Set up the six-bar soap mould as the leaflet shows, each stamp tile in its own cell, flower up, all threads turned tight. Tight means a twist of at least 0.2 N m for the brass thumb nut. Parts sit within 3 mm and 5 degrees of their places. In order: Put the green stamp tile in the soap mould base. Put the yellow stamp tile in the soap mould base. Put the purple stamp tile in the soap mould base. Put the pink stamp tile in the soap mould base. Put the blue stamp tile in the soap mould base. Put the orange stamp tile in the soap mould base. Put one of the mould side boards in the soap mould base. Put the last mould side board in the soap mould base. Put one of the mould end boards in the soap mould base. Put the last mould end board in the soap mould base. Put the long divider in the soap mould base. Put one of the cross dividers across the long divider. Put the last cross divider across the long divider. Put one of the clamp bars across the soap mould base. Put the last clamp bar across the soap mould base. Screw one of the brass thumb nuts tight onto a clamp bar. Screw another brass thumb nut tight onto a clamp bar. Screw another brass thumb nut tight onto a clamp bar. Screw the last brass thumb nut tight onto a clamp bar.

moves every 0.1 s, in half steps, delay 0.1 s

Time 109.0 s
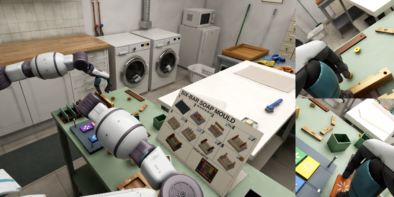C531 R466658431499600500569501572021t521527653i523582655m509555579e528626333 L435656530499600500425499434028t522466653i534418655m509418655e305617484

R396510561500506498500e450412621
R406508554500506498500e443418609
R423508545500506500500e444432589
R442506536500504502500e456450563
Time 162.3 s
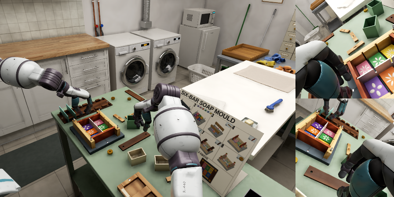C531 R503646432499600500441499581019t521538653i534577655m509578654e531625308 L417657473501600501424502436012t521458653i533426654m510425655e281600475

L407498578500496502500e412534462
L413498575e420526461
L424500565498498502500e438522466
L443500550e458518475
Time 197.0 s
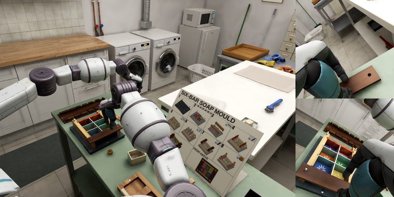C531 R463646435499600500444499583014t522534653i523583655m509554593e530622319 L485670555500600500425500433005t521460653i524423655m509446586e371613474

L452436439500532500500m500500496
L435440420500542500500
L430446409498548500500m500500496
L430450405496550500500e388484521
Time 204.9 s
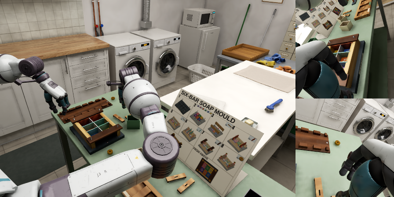C531 R475653497499600499486501599033t521530653i534585654m509584654e515619366 L394647456500600501403500523015t522467653i523418655m509446593e258612466

R513510585502518498500i500499500e460492564
R513510585502518498500t501506499i500497500m500497500e458490559
R515508583504518498500t500502500i500500501m500500501e456494561
R515510583502518498500t500503500i500498500m500499500e450498563
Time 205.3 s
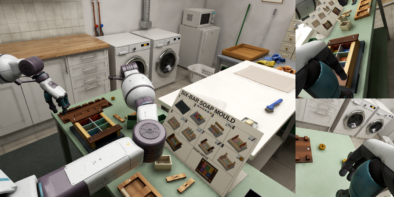C531 R478656515498600499499501600028t522534653i534582655m509582654e505617380 L394647456500600500403500523015t522467653i523418655m509446593e258612466

R515508583502516498500t500499500i500501500m500502500e444496567
R513508579502516496500t500499500
R513508573502516496500m500501500
R510506565504514498500
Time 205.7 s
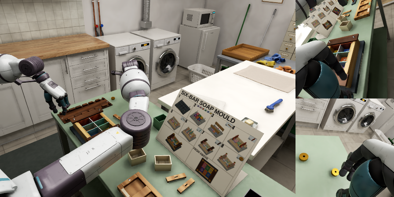C531 R481658532499600499512501599030t521533653i534583655m509583654e492617395 L394647456500600500403500523015t522467653i523418655m509446593e258612466

R508506557504512498500
R507504543502510498500
R506502530502506498500
R503500518
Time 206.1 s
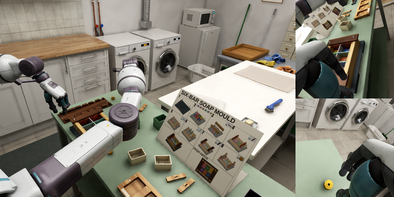C531 R482659541499600499518501598030t521533653i534583655m509583654e483617402 L394647456500600500403500523015t522467653i523418655m509446593e258612466

hold
hold
R502500498
R500504500
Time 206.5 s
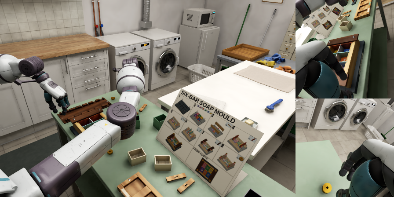C531 R483659543499600500519500598030t521533653i534583655m509583654e481617404 L394647456500600500403500523015t522467653i523418655m509446593e258612466

R492518501
R484536505e498510504
R480556505
R478564505500502500500t500501500i500498500m500498500
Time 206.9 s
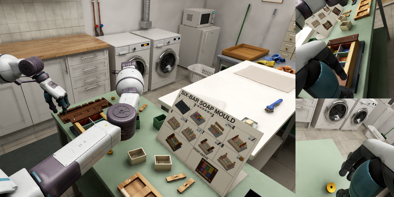C531 R481664543500600501519500598030t521533653i534583655m509583654e481619404 L394647456500600500403500523015t522467653i523418655m509446593e258612466

R486558503t500504500i500495500m500495500
R494538502500500500500i500495500m500495500
R500520498t500504500i500494500m500495500
Rt500498500i500494500m500495500
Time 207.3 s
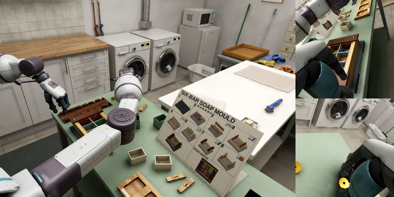C531 R478675544500600500519500598022t521536653i534579655m509579655e481625404 L394647456500600500403500523015t522467653i523418655m509446593e258611466

Ri500499500m500498500
Rt500504499i500498499m500499499
Rt501511498i499498499m500499499
Rt501514497i499496498m500497498
hold
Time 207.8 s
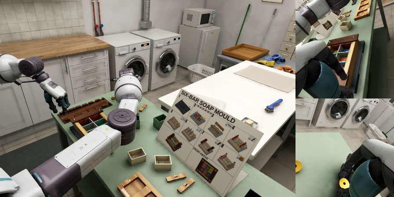C531 R478675543500600500519500598019t521537653i534576655m509577654e481625404 L394647456500600500403500523015t522467653i523418655m509446593e258611466

Ri499494498m500495498
R500496500
R500480496500498500500
R499462486500494500500
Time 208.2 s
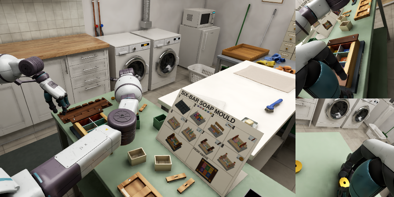C531 R478674543500600500519500598018t522538653i534577654m509577654e481624404 L394647456500600500403500523015t522467653i523418655m509446593e258611466

R497454454500482500500e551480461
R495460418500468500500e585486427
R497468390500458502500e598500408
R496476377498452502500e590512406
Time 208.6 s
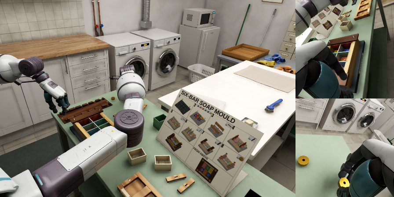C531 R477666534501600501506499600018t522538653i534577654m509577654e492622395 L394647456500600500403500523015t522467653i523418655m509446593e258612466

R494478375498450502500e578518409
R490482375498450504500e568518412
R492480375496450504500e558516416
R492480375496450502500e549512419
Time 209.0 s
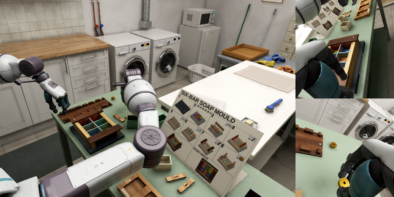C531 R475661504501600502466499594018t522538653i534577654m509577654e513625369 L394647456500600500403500523015t522467653i523418655m509446593e258612466

R492480375496450502500
R492480375496450504500 L500500500
R494480375496450504500
R494482377496452502500e526508434
